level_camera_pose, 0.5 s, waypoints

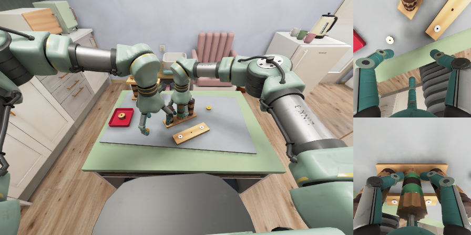R 21 472 479, 0 100 0, 100 0 -3, 38, tips 0 -28 146, 24 14 147, -22 13 147. L -88 385 333, 0 100 0, 100 0 5, 86, tips 0 51 147, 45 -26 146, -44 -25 147. Base. Camera 533, 0 73 69, 100 0 0
R505618370500600500600500497038t500500500i500500500m500500500 L478596333500600500600500505086t500500500i500500500m500500500 B500500500

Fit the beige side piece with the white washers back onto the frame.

R509589367500600500600500491086t500477500i520512500m478513500 L494596336500600500584500554086
